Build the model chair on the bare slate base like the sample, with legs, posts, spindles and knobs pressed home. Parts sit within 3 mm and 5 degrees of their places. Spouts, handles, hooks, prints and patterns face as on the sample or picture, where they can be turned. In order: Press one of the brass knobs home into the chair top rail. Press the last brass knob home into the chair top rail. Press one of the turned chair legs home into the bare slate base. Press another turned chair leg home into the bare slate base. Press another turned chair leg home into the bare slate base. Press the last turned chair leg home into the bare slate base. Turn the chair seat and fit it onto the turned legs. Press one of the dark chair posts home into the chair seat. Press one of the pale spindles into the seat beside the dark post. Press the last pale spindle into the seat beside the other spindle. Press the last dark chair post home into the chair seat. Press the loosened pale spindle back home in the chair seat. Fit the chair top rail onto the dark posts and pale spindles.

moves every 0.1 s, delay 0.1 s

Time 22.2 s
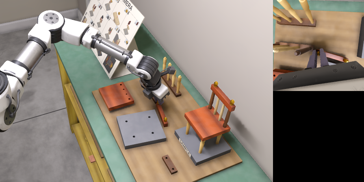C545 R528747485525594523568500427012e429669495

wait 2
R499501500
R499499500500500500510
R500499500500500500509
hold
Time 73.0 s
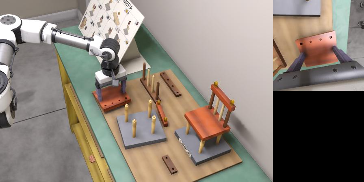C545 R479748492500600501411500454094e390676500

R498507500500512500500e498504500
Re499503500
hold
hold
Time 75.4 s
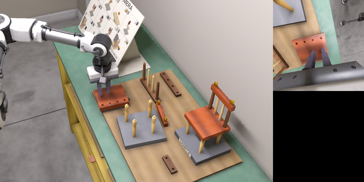C545 R470741488500600500406500467021e380674495

B436502501
B439502501
B446501500
B457501500
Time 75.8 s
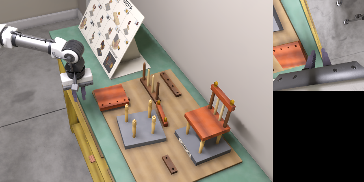C545 R446741478500600500406500466021e357674485

B471500500
B487500500
R501502500500500501500
hold
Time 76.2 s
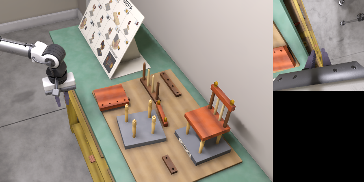C545 R434741472500600500406500466021e344674479

hold
hold
hold
hold
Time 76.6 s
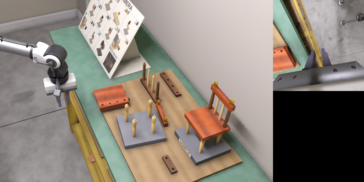C545 R435741472499600501406500466021e346673480

hold
R500500501
R500502503502499499500
R501505507504497499500
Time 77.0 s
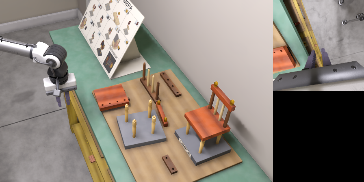C545 R435741472499600501406500466021e345673480

R501507511506495498500
R503508515507494497500
R503510519509493496500e496505500
R503511522511492495500e497507500
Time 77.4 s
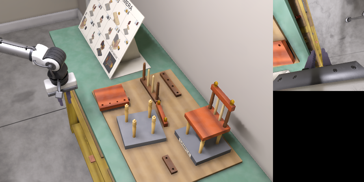C545 R435744477502600509409506460021e345674480

R504512525513491493500e495508500
R505511527514491491500e493509500
R506510529515490490500e494509500
R507509530516490488500e495507499
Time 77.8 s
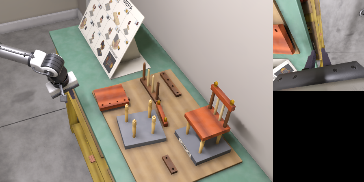C545 R437749487510596528415523452021e343677480

R509507529516491486500e494508499
R509505527516492485500e493509499
R511501524516494483500e493511499
R512500520515495481500
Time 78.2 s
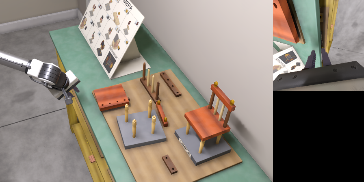C545 R440751499522584550429549450021e340680479

R514497516514497479500e490511499
R516496510513500478500
R517492504512502478500
R517491497510504478500e493507498
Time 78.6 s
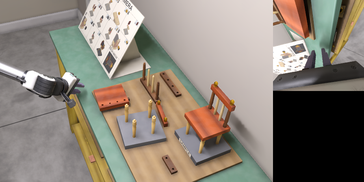C545 R446750504542563565448576460021e336686479

R517490491508506478500e496496499
R516490487507509479500e495500498
R512491487506509480500e489509497
R507491492508509483500e489507497
